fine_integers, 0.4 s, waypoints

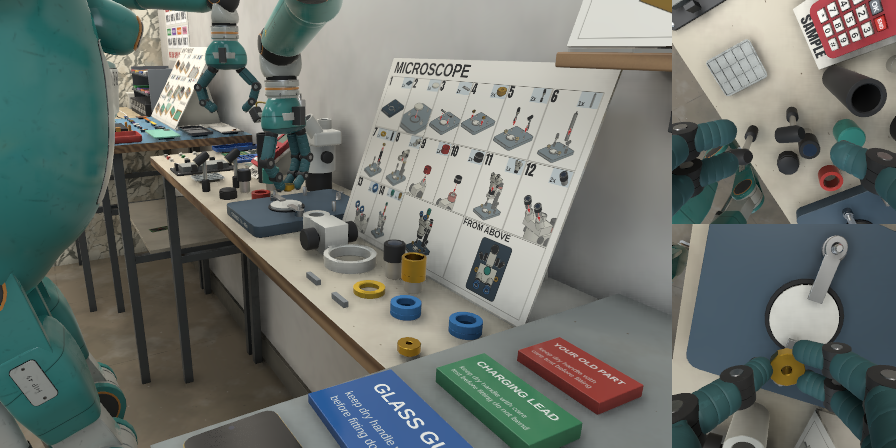R 418 -31 76, -1 -5 -100, 93 38 -2, 14, tips 0 -16 145, 12 14 146, -12 16 147. L 428 295 172, 0 0 -100, 86 -51 0, 57, tips 0 38 136, 12 -37 137, -12 -37 137. Base. Camera 34 -898 305, 46 83 -31, 87 -49 0
41784,-3116,7586,17391,25860,-714,1366,0,-1609,14509,1151,1384,14615,-1151,1551,14650,42791,29533,17184,-27230,-15590,18,5748,0,3788,13566,1151,-3687,13682,-1152,-3653,13670,0,0,0

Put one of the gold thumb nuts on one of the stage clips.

43064,3906,7188,10760,29106,-640,22,0,-327,14007,1152,479,14290,-1151,531,14301,42772,29504,17202,-27238,-15595,24,5772,0,3776,13516,1152,-3717,13688,-1151,-3682,13675,0,-1,0
